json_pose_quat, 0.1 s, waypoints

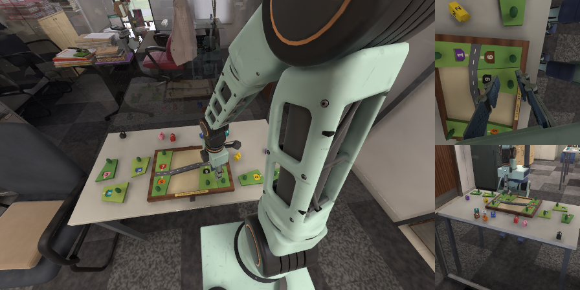R 321 94 834, 1 -1 -100, -94 -34 -1, 38. Base. Camera -4 126 1412, 63 -8 -77, -12 -99 0
{"arm": {"position": [0.321, 0.094, 0.834], "rotation": [0.001, 0.818, -0.575, 0.007], "gripper": 0.038}, "base": [0.000, 0.000, 0.000]}

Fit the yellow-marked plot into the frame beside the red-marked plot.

{"arm": {"position": [0.331, 0.056, 0.832], "rotation": [-0.003, 0.909, -0.416, 0.006]}}
